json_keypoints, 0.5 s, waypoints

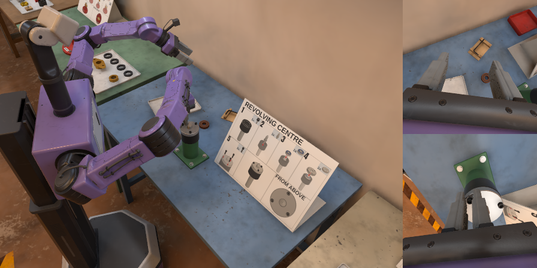R 438 54 978, 0 0 -100, 97 24 0, 14. L 529 315 1101, 75 -15 -65, -19 -98 0, 68. Base. Camera 282 -899 1883, 17 68 -71, 97 -25 -1
{"right": {"points": [437.4, 53.7, 1098.1, 421.3, 50.1, 978.1, 454.0, 58.1, 978.2]}, "left": {"points": [439.0, 332.2, 1179.0, 520.5, 271.7, 1101.4, 537.2, 357.7, 1101.3]}, "base": [0.0, 0.0, 0.000]}

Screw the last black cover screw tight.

{"right": {"points": [436.1, 50.5, 1097.6, 435.8, 34.0, 977.6, 436.1, 67.6, 977.7]}, "left": {"points": [439.2, 332.0, 1179.1, 520.7, 271.5, 1101.5, 537.4, 357.4, 1101.5]}}
